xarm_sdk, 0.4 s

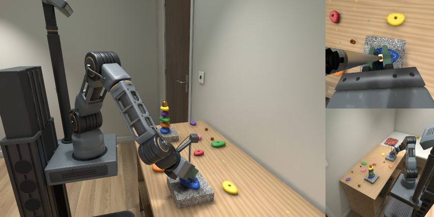R 435 -334 886, 71 23 -67, 30 -95 0, 16. Base. Camera 214 -891 1294, 21 93 -29, 97 -23 -2
arm.set_servo_cartesian([435.1, -334.0, 886.5, -179.9, -48.3, 17.5])
arm.set_gripper_position(144)
base.move(0.0, 0.0, 0.0)

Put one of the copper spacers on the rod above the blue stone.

arm.set_servo_cartesian([435.2, -334.0, 885.4, -179.9, -48.2, 17.5])
arm.set_gripper_position(279)
